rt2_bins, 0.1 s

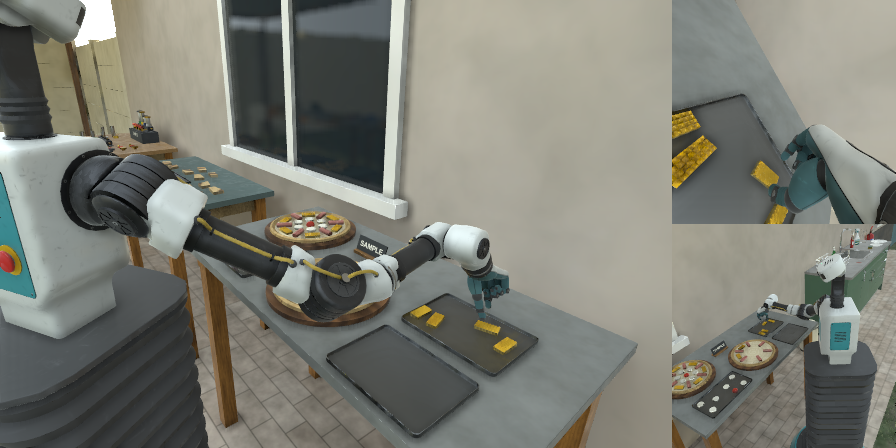R 471 -703 60, -6 -24 -97, 98 -22 -1, 23, tips 15 20 125, 15 73 126, 7 44 74, -10 41 66, -22 39 59. Base. Camera -414 -672 585, 87 34 -36, 37 -93 0

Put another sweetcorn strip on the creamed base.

0 128 126 127 128 128 128 194 128 128 128 128 128 128 128 128 128 128 128 128 128 128 128 128 128 128
